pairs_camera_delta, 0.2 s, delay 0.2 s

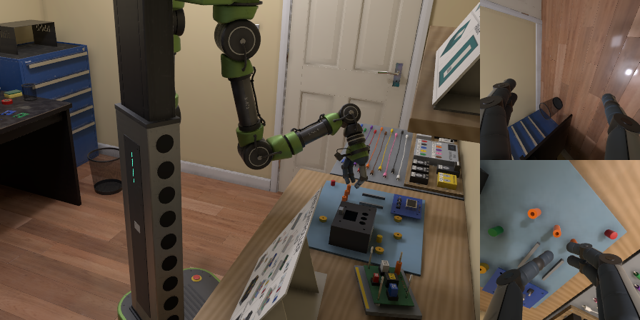R 402 77 1561, 1 88 47, -40 -42 81, 20, tips 0 -19 145, 12 18 146, -12 18 147. L -443 -100 2276, 16 41 90, -28 89 -36, 126, tips 0 75 145, 12 -74 147, -12 -74 147. Base. Camera 1620, 3 -91 -41

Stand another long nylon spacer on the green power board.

R: position x=-3 y=-9 z=+36 rotation rx=+0.3 ry=+0.3 rz=-0.4 grip=+1 thumb thumb_x=+0 thumb_y=+0 thumb_z=+0 index index_x=+0 index_y=+0 index_z=+0 middle middle_x=+0 middle_y=+0 middle_z=+0 | L: position x=+0 y=+0 z=+0 | base forward=+0 left=+0 turn_left=+0.0
